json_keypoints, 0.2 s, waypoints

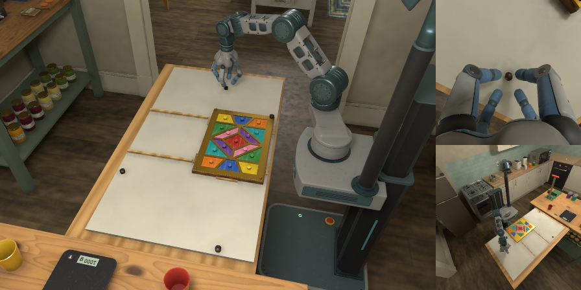R 525 -358 912, -1 1 -100, 99 -15 -1, 43, tips 0 -31 157, 32 0 157, 0 31 157, -32 0 157. Base. Camera 242 1056 1894, 16 -70 -70, -98 -22 0
{"arm": {"points": [525.9, -358.6, 1032.5, 493.9, -353.3, 912.7, 556.5, -362.5, 912.3], "thumb": [0.0, -31.2, 156.9], "index": [31.6, 0.0, 157.1], "middle": [0.0, 31.1, 157.1], "ring": [-31.7, 0.0, 157.2]}, "base": [0.0, 0.0, 0.000]}

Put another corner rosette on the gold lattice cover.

{"arm": {"points": [526.1, -358.2, 1031.7, 494.7, -353.5, 911.7, 557.5, -362.8, 911.7], "thumb": [0.0, -31.3, 156.9], "index": [31.6, 0.0, 157.0], "middle": [0.0, 31.2, 157.0], "ring": [-31.8, 0.0, 157.2]}}
